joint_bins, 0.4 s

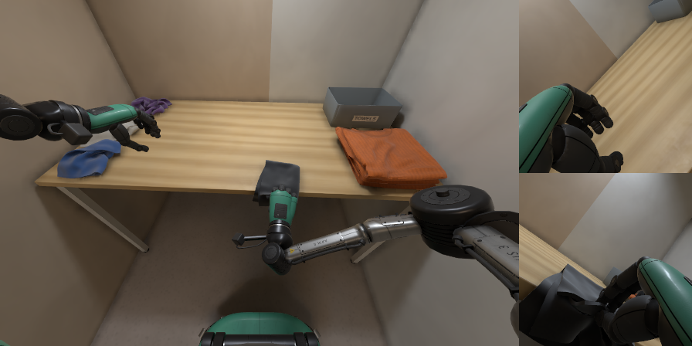R joints 72 26 -118 108 -28 -103 118, 490 -60 23, 76 -12 -64, 63 -10 77, 0, tips 15 42 123, 20 57 126, 4 56 126, -13 49 121, -28 51 109. L joints 38 89 -29 120 82 -35 9, 521 294 225, 32 -14 -94, -85 40 -35, 31, tips 15 -24 124, 21 -69 125, 4 -69 125, -13 -70 122, -28 -72 109. Torso joints 245. Base. Head 0 39. Camera 139 0 498, 69 0 -72, 0 -100 0

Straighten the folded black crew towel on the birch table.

128 128 128 128 128 128 128 0 128 128 128 128 128 128 128 128 128 128 128 128 128 128 128 128 128 128 128 128 128 128 82 128 128 128 128 128 128 128 128 128 128 128 128 128 128 128 128 128 128 128 128 128
